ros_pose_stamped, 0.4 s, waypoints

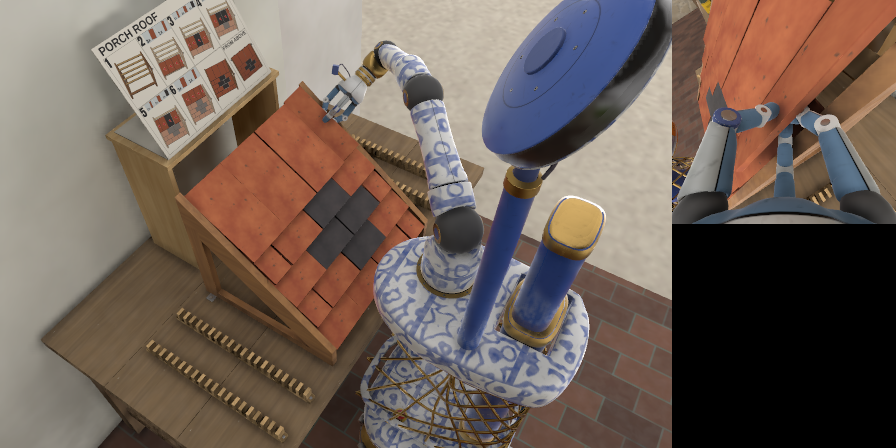R 574 -242 1055, 33 79 -52, 49 -62 -62, 4, tips 0 -14 144, 2 7 145, -7 6 144. Base. Camera -151 847 2173, 34 -53 -78, -85 -53 -1
pose: {position: {x: 0.5737, y: -0.2418, z: 1.0550}, orientation: {x: -0.858, y: -0.158, z: -0.268, w: 0.409}}
gripper: {position: 0.0045}
thumb: {thumb_x: 0.0000, thumb_y: -0.0141, thumb_z: 0.1443}
index: {index_x: 0.0023, index_y: 0.0067, index_z: 0.1453}
middle: {middle_x: -0.0073, middle_y: 0.0062, middle_z: 0.1438}
base: {forward: 0.0000, left: 0.0000, turn_left: 0.000}

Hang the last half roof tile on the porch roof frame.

pose: {position: {x: 0.5728, y: -0.2410, z: 1.0506}, orientation: {x: -0.860, y: -0.156, z: -0.267, w: 0.406}}
gripper: {position: 0.0213}
thumb: {thumb_x: 0.0000, thumb_y: 0.0058, thumb_z: 0.1333}
index: {index_x: -0.0228, index_y: -0.0123, index_z: 0.1212}
middle: {middle_x: 0.0156, middle_y: -0.0088, middle_z: 0.1248}
base: {forward: 0.0000, left: 0.0001, turn_left: 0.000}
